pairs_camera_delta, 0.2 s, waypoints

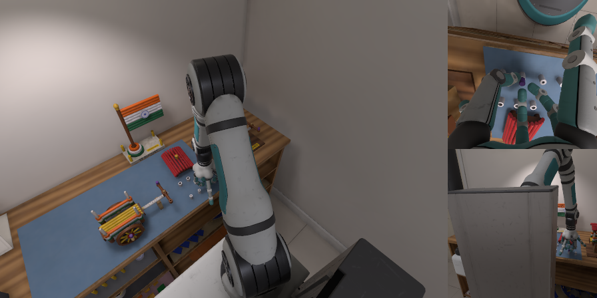R -78 150 986, 0 67 74, -100 -6 5, 21, tips 0 -18 147, 109 -35 133, 11 15 147, -11 15 146, -110 -36 132. Base. Camera 887, 0 -67 -74

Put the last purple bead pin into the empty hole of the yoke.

position x=+0 y=+4 z=+4 rotation rx=+0.1 ry=+0.0 rz=+0.0 grip=-10 thumb thumb_x=+0 thumb_y=+6 thumb_z=+0 index index_x=+4 index_y=-2 index_z=-4 middle middle_x=-3 middle_y=-4 middle_z=+0 ring ring_x=+3 ring_y=-3 ring_z=+0 little little_x=-3 little_y=-1 little_z=-4
